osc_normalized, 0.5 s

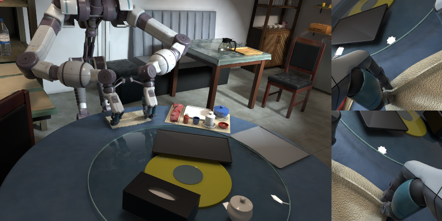R 723 -96 30, -23 -2 -97, 97 6 -23, 0, tips 21 45 154, 30 62 155, 7 61 154. L 713 103 31, -23 -1 -97, -97 -5 23, 0, tips 22 -48 152, 30 -67 154, 5 -65 152. Base. Camera 2048 -608 794, -76 48 -43, 49 86 9

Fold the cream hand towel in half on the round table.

[0.031, 0.000, -0.013, 0.007, -0.112, 0.000, 1.00, -0.010, -0.116, 0.044, 0.005, 0.111, 0.037, -0.006, 0.069, 0.022, 0.031, 0.003, -0.019, 0.006, -0.114, 0.000, 1.00, -0.011, 0.116, 0.042, 0.006, -0.088, 0.029, 0.001, -0.053, 0.014, 0.000, 0.000, 0.000]
